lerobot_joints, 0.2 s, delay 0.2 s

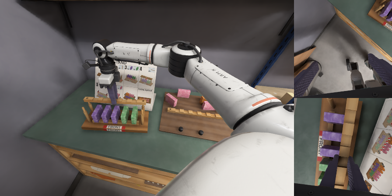R joints 95 21 -95 57 -84 89 -15, 602 -174 145, 0 1 -100, 77 -64 -1, 23. L joints 144 27 -126 72 -45 99 -146, 480 216 404, 0 0 -100, 0 -100 0, 128. Torso joints 384. Base. Head -36 40. Camera 139 -50 533, 62 -45 -64, -59 -81 0
{"right_j1.pos": 95.0, "right_j2.pos": 21.5, "right_j3.pos": -95.1, "right_j4.pos": 57.2, "right_j5.pos": -83.9, "right_j6.pos": 89.1, "right_j7.pos": -15.0, "right_grip.pos": 18, "left_j1.pos": 143.6, "left_j2.pos": 26.9, "left_j3.pos": -126.3, "left_j4.pos": 72.3, "left_j5.pos": -44.7, "left_j6.pos": 99.4, "left_j7.pos": -146.3, "left_grip.pos": 100, "t1.pos": 384.2, "forward.pos": 0.0, "left.pos": 0.0, "turn_left.pos": 0.0, "pan.pos": -35.9, "tilt.pos": 39.9}

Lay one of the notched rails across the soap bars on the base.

{"right_j1.pos": 93.2, "right_j2.pos": 21.6, "right_j3.pos": -95.5, "right_j4.pos": 57.5, "right_j5.pos": -84.7, "right_j6.pos": 87.3, "right_j7.pos": -14.8, "right_grip.pos": 0, "left_j1.pos": 143.6, "left_j2.pos": 26.9, "left_j3.pos": -126.3, "left_j4.pos": 72.3, "left_j5.pos": -44.7, "left_j6.pos": 99.4, "left_j7.pos": -146.3, "left_grip.pos": 100, "t1.pos": 384.2, "forward.pos": -0.2, "left.pos": 0.1, "turn_left.pos": 0.0, "pan.pos": -35.9, "tilt.pos": 39.9}
